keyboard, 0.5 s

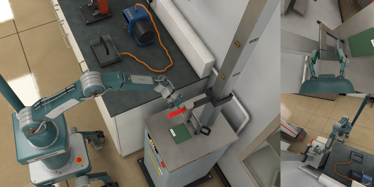R 244 1285 642, 71 40 -57, -64 70 -30, 50. Base. Camera 1439, 0 86 50, 100 0 0

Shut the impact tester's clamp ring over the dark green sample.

> a58 f38 s27 x20
